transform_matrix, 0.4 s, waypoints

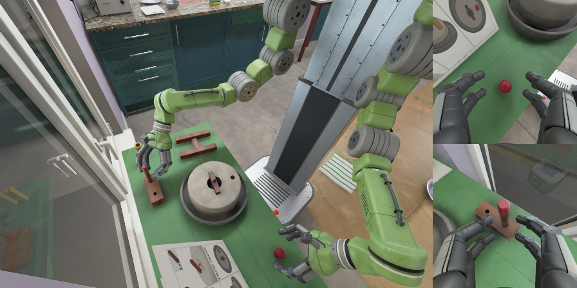R 671 -214 71, 60 28 -75, 41 -91 0, 38, tips 18 -27 147, 18 27 147, -18 27 147, -18 -27 147. L 513 259 59, 29 -51 -81, -87 -49 0, 70, tips 18 43 147, 18 -43 147, -18 -43 147, -18 42 147. Base. Camera 749 223 672, -43 -48 -76, -76 65 1
right matrix: 0.681 0.414 0.605 0.671 0.306 -0.910 0.278 -0.214 0.665 -0.004 -0.746 0.071; gripper: 0.038; thumb: 0.018 -0.027 0.147; index: 0.018 0.027 0.147; middle: -0.018 0.027 0.147; ring: -0.018 -0.027 0.147
left matrix: 0.397 -0.872 0.285 0.513 -0.710 -0.489 -0.508 0.259 0.582 -0.001 -0.813 0.059; gripper: 0.070; thumb: 0.018 0.043 0.147; index: 0.018 -0.043 0.147; middle: -0.018 -0.043 0.147; ring: -0.018 0.042 0.147
base: 0.000 0.000 0.000

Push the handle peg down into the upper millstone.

right matrix: 0.680 0.414 0.606 0.672 0.307 -0.910 0.278 -0.212 0.666 -0.003 -0.746 0.067; gripper: 0.036; thumb: 0.018 -0.025 0.147; index: 0.018 0.024 0.147; middle: -0.018 0.024 0.147; ring: -0.018 -0.024 0.147
left matrix: 0.397 -0.873 0.285 0.513 -0.709 -0.489 -0.508 0.259 0.582 0.000 -0.813 0.059; ring: -0.018 0.043 0.147
